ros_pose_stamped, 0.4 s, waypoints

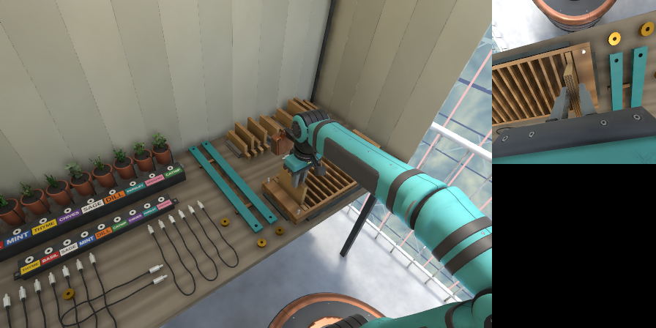R 484 1 117, 0 0 -100, -23 97 0, 19. Base. Camera -26 397 805, 66 -27 -70, -36 -93 3
pose: {position: {x: 0.4841, y: 0.0008, z: 0.1169}, orientation: {x: -0.116, y: 0.993, z: -0.002, w: 0.002}}
gripper: {position: 0.0192}
base: {forward: 0.0000, left: 0.0000, turn_left: 0.000}

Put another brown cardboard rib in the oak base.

pose: {position: {x: 0.4903, y: -0.0028, z: 0.1574}, orientation: {x: -0.116, y: 0.993, z: -0.002, w: 0.003}}
base: {forward: 0.0001, left: 0.0001, turn_left: 0.000}
